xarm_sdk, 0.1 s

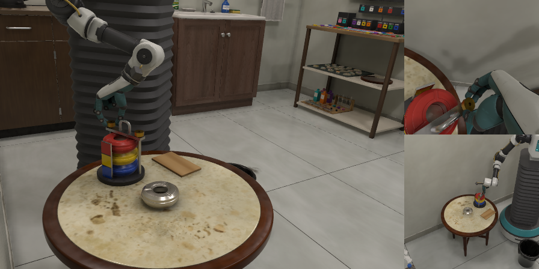R 138 -474 657, 0 0 -100, -97 -25 0, 19, tips 14 29 124, 24 63 125, 6 63 125, -10 43 56, -22 41 51. Base. Camera 582 -1371 1030, -17 91 -38, 98 21 6
arm.set_servo_cartesian([138.5, -473.9, 656.5, 179.9, -0.3, -75.5])
arm.set_gripper_position(165)
arm.move_thumb(13.8, 29.5, 123.9)
arm.move_index(23.5, 63.4, 125.3)
arm.move_middle(5.9, 62.7, 124.8)
arm.move_ring(-9.9, 43.1, 55.7)
arm.move_little(-21.7, 41.2, 50.8)
base.move(0.0, 0.0, 0.0)

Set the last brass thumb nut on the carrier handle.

arm.set_servo_cartesian([139.0, -474.1, 654.9, 179.9, -0.2, -60.7])
arm.set_gripper_position(178)
arm.move_thumb(13.8, 27.5, 123.9)
arm.move_index(23.6, 65.5, 125.3)
arm.move_middle(6.5, 64.8, 124.7)
arm.move_ring(-10.3, 42.6, 55.7)
arm.move_little(-21.3, 41.2, 50.8)
base.move(0.1, -0.1, 0.0)
